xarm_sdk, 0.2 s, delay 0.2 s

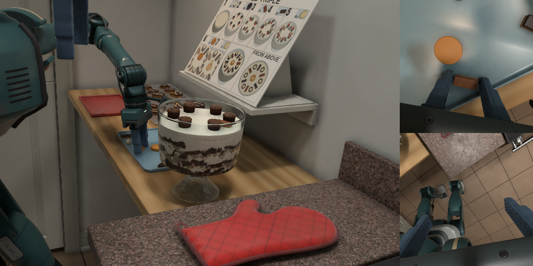R 280 -281 394, 0 1 -100, 0 -100 -1, 110. L 363 243 22, 13 -5 -99, -35 -94 0, 41. Camera 391 -877 487, 12 93 -35, 99 -10 7
right.set_servo_cartesian([279.9, -281.0, 394.4, -179.6, 0.0, 0.1])
right.set_gripper_position(850)
left.set_servo_cartesian([363.3, 242.7, 21.5, 179.8, -8.1, -20.4])
left.set_gripper_position(319)

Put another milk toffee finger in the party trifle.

right.set_servo_cartesian([279.8, -280.9, 394.4, -179.6, 0.0, 0.1])
left.set_servo_cartesian([363.2, 242.7, 19.1, 179.8, -8.2, -20.4])
